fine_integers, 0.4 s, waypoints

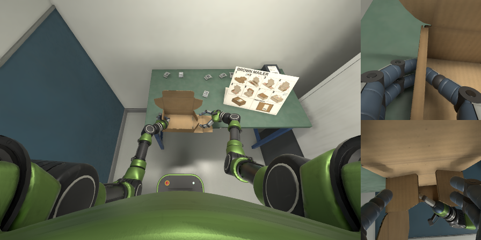R 557 -159 44, -1 85 -53, -100 -1 0, 78, tips 0 -48 146, 12 47 147, -12 48 147. L 585 129 34, 80 1 -60, 0 -100 -2, 3, tips 0 9 144, 12 -11 146, -12 -11 146. Base. Head 0 62. Camera 98 0 912, 47 0 -88, 0 -100 0
55743,-15863,4400,-16131,16056,8971,7817,0,-4800,14591,1151,4705,14681,-1152,4751,14667,58524,12943,3401,-27969,114,-13923,307,0,946,14411,1152,-1076,14610,-1151,-1065,14583,0,0,0,5,10817

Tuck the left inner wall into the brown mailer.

55672,-15945,4377,-16129,16058,8970,7864,0,-4860,14582,1151,4763,14679,-1151,4807,14667,58540,12944,3414,-27877,-155,-13930,978,0,1366,14440,1152,-1466,14648,-1152,-1476,14628,-6,8,4,2,10817
